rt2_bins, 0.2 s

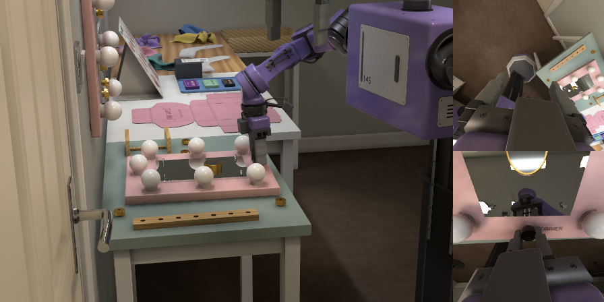R 293 -322 50, -8 1 -100, -6 -100 0, 29. L 420 180 454, 0 0 -100, 46 -89 0, 94. Base. Camera 967 1364 662, -31 -90 -31, -94 33 -2

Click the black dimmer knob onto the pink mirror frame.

0 127 128 122 128 128 128 254 128 128 128 128 128 128 0 128 128 128
